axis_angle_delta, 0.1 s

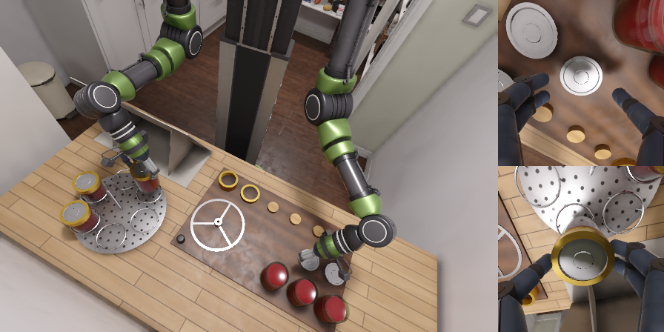R 397 -197 158, 0 0 -100, -30 -95 0, 63, tips 0 -40 145, 12 41 146, -12 41 147. L 462 385 77, -1 1 -100, 45 -89 -1, 75, tips 0 47 145, 12 -45 147, -12 -45 147. Base. Camera 703 122 800, -56 -2 -83, -26 95 15

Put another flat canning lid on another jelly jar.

right position: 0.0 -7.2 0.1; rotation: -0.75 0.49 0.45 0.8; gripper: 4.9; thumb: 0.0 2.9 -0.8; index: 0.0 -2.5 -0.5; middle: 0.0 -2.5 -0.5
left position: 0.0 0.0 0.0; rotation: 0.71 -0.69 -0.13 0.1; gripper: 7.5; thumb: 0.0 0.0 0.0; index: 0.0 0.0 0.0; middle: 0.0 0.0 0.0
